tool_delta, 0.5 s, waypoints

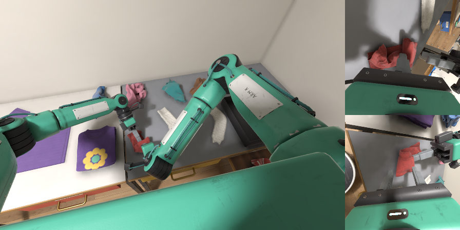R -117 650 263, -35 76 55, -28 -64 71, 54. L -169 681 340, 41 72 -56, 42 -69 -59, 0. Base. Head -12 54. Camera 1512, 0 81 59, 100 0 0

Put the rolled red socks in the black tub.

R504492517489491493500 L500500500 B500500500
